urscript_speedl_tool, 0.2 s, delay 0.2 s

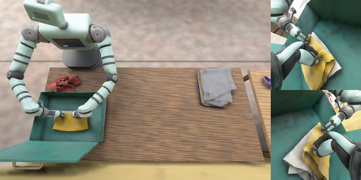R -562 1081 178, 0 100 -9, 100 -1 -3, 3, tips 14 34 102, 17 50 105, 5 49 105. L -421 1081 177, 0 100 -10, 100 0 -3, 1, tips 17 -36 103, 18 -51 106, 1 -47 105. Base. Camera 1135, -1 94 33, 100 1 0

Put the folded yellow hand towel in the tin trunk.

speedl(in_tool([0.010, 0.000, 0.004, 0.00, 0.00, 0.00]), a=5) # right
rq_move(254) # right
set_thumb([0.000, 0.000, 0.000]) # right
set_index([0.000, 0.000, 0.000]) # right
set_middle([0.000, 0.000, 0.000]) # right
speedl(in_tool([0.011, 0.000, 0.006, 0.00, 0.02, 0.00]), a=5) # left
rq_move(255) # left
set_thumb([0.000, 0.000, 0.000]) # left
set_index([0.000, 0.000, 0.000]) # left
set_middle([0.000, 0.000, 0.000]) # left
set_base([0.000, 0.000, 0.00])
